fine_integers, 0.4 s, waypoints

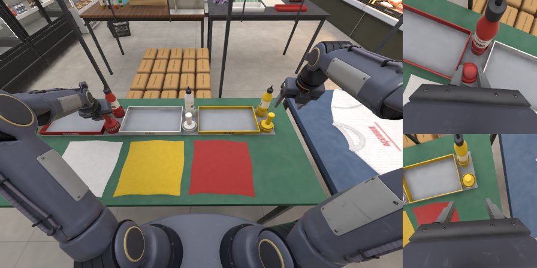R 506 -324 238, 29 -5 -96, -14 -99 0, 72. L 589 452 100, 50 16 -85, 30 -95 0, 31. Base. Head 0 52. Camera 48 0 648, 61 0 -79, 0 -100 0
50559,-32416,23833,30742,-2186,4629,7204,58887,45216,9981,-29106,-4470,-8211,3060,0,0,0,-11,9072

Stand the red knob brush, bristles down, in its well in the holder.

50563,-32431,23825,30740,-2186,4627,7204,58862,45173,8652,-29103,-4473,-8204,5160,-1,-11,-1,-34,9072
